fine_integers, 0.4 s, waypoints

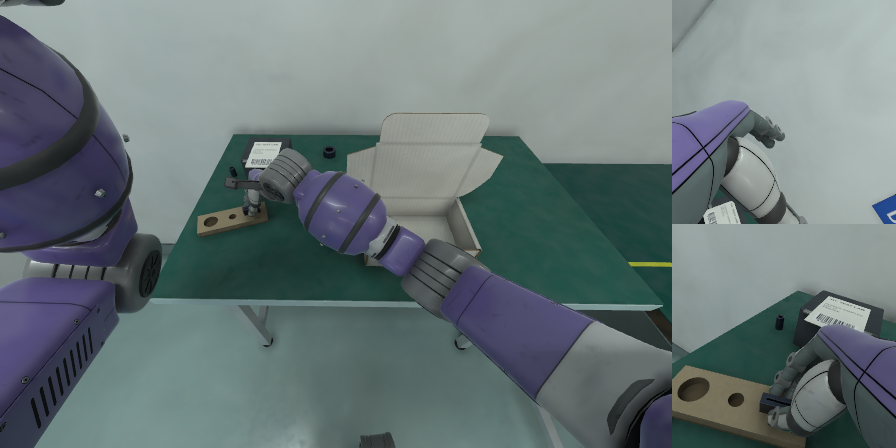R 608 125 34, 2 43 -90, 100 8 6, 10, tips 15 32 125, 24 56 125, 6 57 125, -10 43 56. L 525 106 454, 81 -57 -14, -57 -82 9, 96, tips 15 12 123, 23 -106 124, 6 -106 125, -10 -40 66. Base. Camera 176 -12 457, 63 -10 -77, -16 -99 0
60806,12458,3351,-18936,-20791,-4881,957,1477,3178,12514,2403,5610,12543,633,5661,12479,-997,4321,5572,52452,10608,45399,20136,-5441,16932,9600,1502,1229,12298,2317,-10556,12428,590,-10617,12530,-1004,-4024,6632,0,0,0

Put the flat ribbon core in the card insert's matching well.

60803,12456,3133,-18942,-20779,-4838,2123,1567,2492,12409,2398,6494,12530,633,6629,12505,-997,4121,5972,52491,10628,45386,20137,-5438,16929,9600,1501,1196,12309,2324,-10562,12426,596,-10618,12530,-1002,-4025,6621,1,2,0
